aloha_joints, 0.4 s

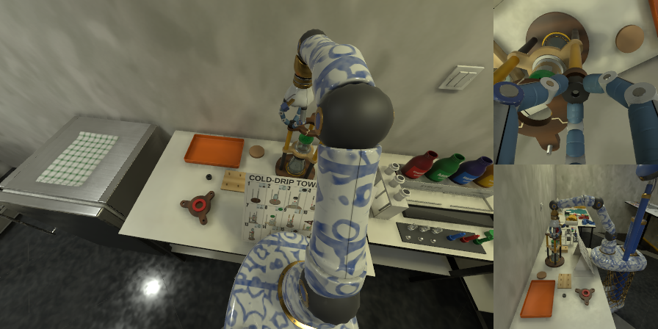R joints -16 27 -12 74 6 79 -25, 566 69 322, 0 0 -100, 87 48 0, 20, tips 0 -17 145, 15 8 145, -18 10 146. Torso joints 578. Base. Head 8 53. Camera 13 162 774, 59 8 -80, 14 -99 0
[-0.276, 0.478, -0.216, 1.299, 0.105, 1.372, -0.444, 0.14, 0.000, -0.017, 0.145, 0.015, 0.008, 0.145, -0.018, 0.010, 0.146, 0.578, 0.000, 0.000, 0.000, 0.140, 0.927]

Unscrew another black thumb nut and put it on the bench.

[-0.160, 0.478, -0.048, 1.283, 0.025, 1.382, -1.241, 0.18, 0.000, 0.014, 0.125, -0.021, -0.011, 0.113, 0.021, -0.013, 0.112, 0.578, 0.000, 0.000, 0.000, 0.139, 0.927]
